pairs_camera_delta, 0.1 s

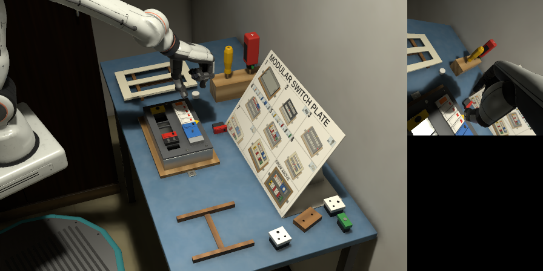R -32 -150 1639, 10 80 59, 76 -45 48, 32, tips 21 30 177, 21 104 178, 9 62 105, -14 57 94, -31 55 85. Base. Camera 1155, -1 -74 -67

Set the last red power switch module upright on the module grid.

position x=+10 y=+9 z=+6 rotation rx=-0.5 ry=-5.3 rz=-6.4 grip=-1 thumb thumb_x=+0 thumb_y=+0 thumb_z=+0 index index_x=+0 index_y=+0 index_z=+0 middle middle_x=+0 middle_y=+0 middle_z=+0 ring ring_x=+0 ring_y=+1 ring_z=-1 little little_x=+1 little_y=+0 little_z=+0
